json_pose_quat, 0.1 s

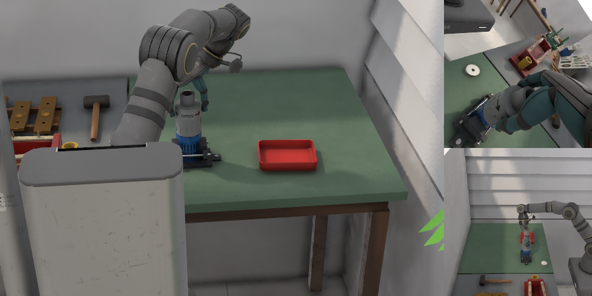R 461 -133 136, 0 -1 -100, -13 99 -1, 59, tips 15 2 105, 20 74 106, 5 75 106. Base. Camera -970 -88 935, 84 -7 -53, -9 -100 -1
{"arm": {"position": [0.461, -0.133, 0.136], "rotation": [0.001, -0.067, 0.998, -0.005], "gripper": 0.059, "thumb": [0.015, 0.002, 0.105], "index": [0.020, 0.074, 0.106], "middle": [0.005, 0.075, 0.106]}, "base": [0.000, 0.000, 0.000]}

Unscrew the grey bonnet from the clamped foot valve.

{"arm": {"position": [0.461, -0.133, 0.137], "rotation": [0.000, 0.261, 0.965, -0.002], "gripper": 0.062, "thumb": [0.014, 0.001, 0.105], "index": [0.020, 0.076, 0.105], "middle": [0.005, 0.076, 0.106]}}
